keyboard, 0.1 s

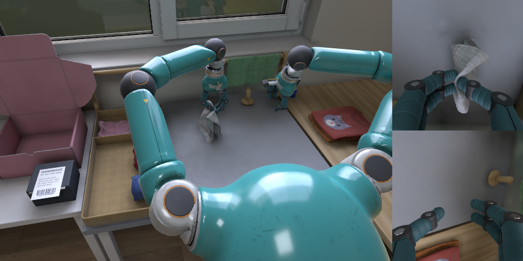R 293 581 836, -7 93 37, -18 -38 91, 39, tips 0 -29 146, 12 28 147, -12 28 147. L 67 604 825, 3 100 2, -99 4 -16, 0, tips 0 7 143, 12 -8 145, -12 -7 145. Base. Camera 721, 0 65 76, 100 0 0

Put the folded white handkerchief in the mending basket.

R> x1 L> a7 r6 w4 j1
